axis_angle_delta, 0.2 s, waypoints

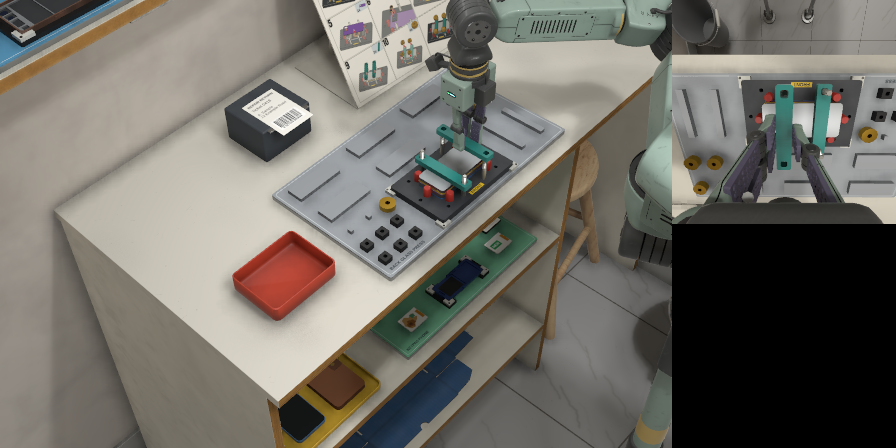R 621 -36 946, 0 0 -100, 2 100 0, 19. Base. Camera -127 984 2080, 50 -46 -73, -72 -69 -5

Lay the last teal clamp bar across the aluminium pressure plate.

position: 0.0 0.0 -0.4; rotation: 0.00 0.01 1.00 0.5; gripper: 1.3
base: 0.0 0.0 0.0
